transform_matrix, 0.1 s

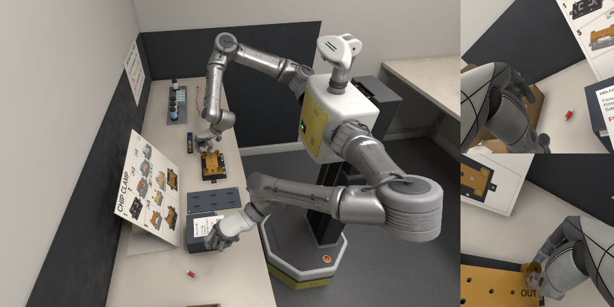R 582 -123 53, 0 0 -100, 92 -40 0, 4, tips 17 38 133, 17 69 134, 7 47 73, -11 43 65. L 564 419 143, 32 11 -94, -89 -32 -34, 34, tips 14 -16 125, 16 -86 127, 7 -47 80, -11 -43 71. Base. Camera 572 818 891, -9 -73 -67, -99 14 -2
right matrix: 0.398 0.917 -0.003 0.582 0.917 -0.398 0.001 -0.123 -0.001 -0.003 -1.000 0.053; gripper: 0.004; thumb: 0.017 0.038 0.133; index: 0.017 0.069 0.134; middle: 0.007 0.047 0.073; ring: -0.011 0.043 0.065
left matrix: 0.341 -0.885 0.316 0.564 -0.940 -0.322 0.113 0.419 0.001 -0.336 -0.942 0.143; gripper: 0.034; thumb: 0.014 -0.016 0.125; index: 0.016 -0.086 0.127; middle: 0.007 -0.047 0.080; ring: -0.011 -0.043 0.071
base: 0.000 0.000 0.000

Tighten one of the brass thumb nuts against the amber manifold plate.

right matrix: 0.598 0.802 0.000 0.585 0.802 -0.598 0.003 -0.124 0.002 -0.002 -1.000 0.054; gripper: 0.000; thumb: 0.024 0.087 0.101; index: 0.029 0.017 0.099; middle: 0.007 0.047 0.070; ring: -0.011 0.045 0.062
left matrix: 0.341 -0.885 0.316 0.565 -0.940 -0.322 0.113 0.419 0.002 -0.335 -0.942 0.143; thumb: 0.013 -0.015 0.125; index: 0.016 -0.085 0.126; ring: -0.011 -0.043 0.070
